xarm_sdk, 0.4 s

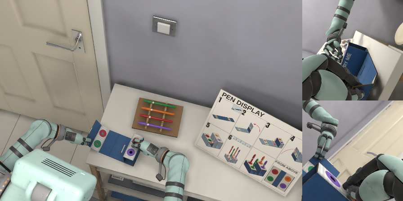R 444 -50 77, 13 65 -75, 14 74 66, 0, tips 11 44 100, 18 46 106, 3 51 109. L 397 144 47, 40 -34 -85, 1 93 -37, 0, tips 13 -33 104, 18 -43 106, 4 -44 104. Base. Camera -126 -296 1678, 44 15 -89, 38 -92 3
right.set_servo_cartesian([444.0, -50.3, 77.2, 138.8, 0.2, 168.8])
right.set_gripper_position(0)
right.move_thumb(10.8, 44.1, 100.5)
right.move_index(17.6, 46.4, 106.4)
right.move_middle(3.3, 51.0, 109.1)
left.set_servo_cartesian([396.6, 144.4, 47.4, -156.5, 22.1, -171.1])
left.set_gripper_position(0)
left.move_thumb(13.1, -33.4, 103.9)
left.move_index(17.9, -43.4, 105.5)
left.move_middle(3.8, -43.5, 104.1)
base.move(0.0, 0.0, 0.0)

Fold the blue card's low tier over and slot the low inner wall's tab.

right.set_servo_cartesian([443.9, -49.6, 64.6, 140.1, -0.5, 168.9])
right.move_thumb(12.9, 40.8, 102.8)
right.move_index(16.9, 38.3, 103.6)
right.move_middle(3.8, 38.6, 103.8)
left.set_servo_cartesian([396.7, 126.2, 57.1, -181.5, 30.2, -181.5])
left.move_thumb(15.9, -57.9, 91.5)
left.move_index(15.8, -25.5, 96.5)
left.move_middle(3.5, -38.1, 100.7)
base.move(0.0, -0.1, 0.0)
